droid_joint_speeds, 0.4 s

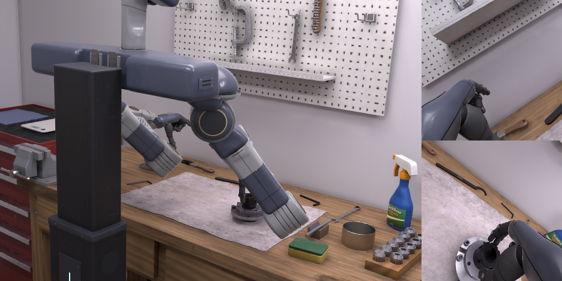R joints 50 39 -91 118 10 -90 56, 433 -113 78, 0 2 -100, 100 -5 0, 53, tips 15 12 124, 23 81 125, 7 80 125, -9 40 66, -22 39 59. L joints -24 46 80 94 26 -79 -70, 601 299 161, 58 -22 -78, -79 10 -61, 69, tips 15 10 123, 15 -104 124, 6 -43 75, -10 -41 67, -21 -39 59. Torso joints 678. Base. Camera -932 -956 677, 78 57 -26, 60 -80 4

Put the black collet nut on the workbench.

[-0.20, -0.06, 0.12, -0.04, -0.17, -0.26, 0.30, 0.68, 0.002, 0.026, -0.004, -0.001, -0.015, -0.001, 0.000, -0.014, -0.002, 0.000, 0.000, 0.000, 0.000, 0.000, 0.000, -0.01, 0.00, 0.00, 0.02, 0.00, -0.01, 0.01, 0.28, 0.000, 0.000, 0.000, 0.000, 0.000, 0.000, 0.000, 0.000, 0.000, 0.000, 0.000, 0.000, 0.000, 0.000, 0.000, -0.002, 0.000, 0.000, 0.000]
